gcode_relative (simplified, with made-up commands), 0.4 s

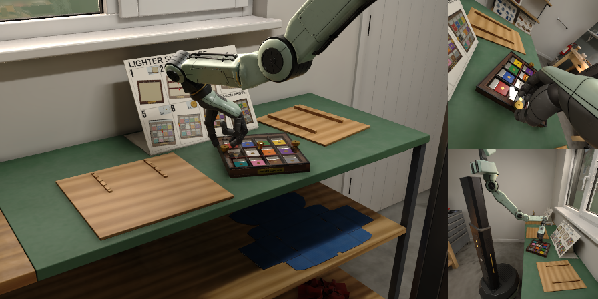R 443 -398 64, 0 0 -100, -98 -22 0, 31, tips 19 31 149, 31 81 150, 8 81 149, -13 49 78. Base. Camera 339 965 629, 7 -91 -40, -100 -8 1

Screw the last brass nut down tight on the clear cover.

G91 G1 X-7.8 Y6.2 Z38.1 A0.0 B-0.2 C15.6 S54.3
M100 (thumb) 0.8 -13.2 -0.2
M100 (index) 0.5 13.5 -0.1
M100 (middle) 0.1 13.7 0.0
M100 (ring) 0.0 -0.3 1.2
